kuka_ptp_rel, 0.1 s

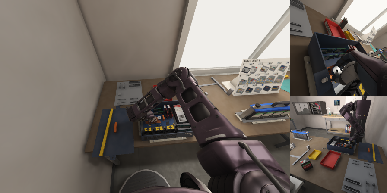R joints 89 12 -134 100 64 -81 161, 454 -100 58, 0 0 -100, 47 -88 0, 18, tips 12 24 104, 20 56 105, 5 53 105, -8 35 48, -18 35 43. Torso joints 754. Base. Head -12 48. Camera 128 -18 654, 65 -14 -74, -21 -98 0

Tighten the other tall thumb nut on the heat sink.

PTP_REL {A1 0.94, A2 0.61, A3 -3.23, A4 2.66, A5 -6.70, A6 4.26, A7 -3.51}
GRIP(22.7)
SET_thumb({thumb_x -0.1, thumb_y -2.5, thumb_z 0.2})
SET_index({index_x -0.2, index_y 2.1, index_z 0.2})
SET_middle({middle_x 0.0, middle_y 2.1, middle_z 0.0})
SET_torso({t1 5.4})
